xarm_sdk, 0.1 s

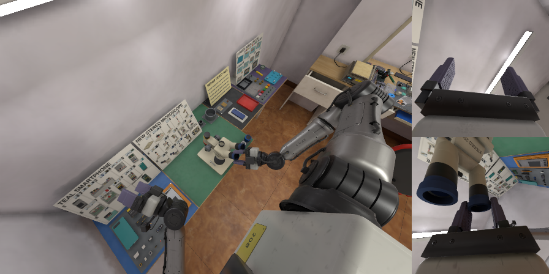R 242 -313 321, 80 41 -45, -60 58 -55, 40. L 425 89 458, 94 31 16, -25 28 93, 94. Base. Camera 203 -47 971, 31 -34 -89, -74 -68 0
right.set_servo_cartesian([242.2, -313.1, 320.9, -129.2, 45.2, -93.0])
right.set_gripper_position(360)
left.set_servo_cartesian([424.8, 89.2, 457.9, 80.4, 19.6, 105.0])
left.set_gripper_position(846)
base.move(0.0, 0.0, 0.0)

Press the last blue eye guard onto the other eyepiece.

right.set_servo_cartesian([242.2, -313.0, 320.6, -129.4, 45.2, -93.0])
right.set_gripper_position(495)
left.set_servo_cartesian([424.8, 89.2, 457.8, 80.4, 19.6, 105.0])
base.move(-0.2, 0.0, 0.0)
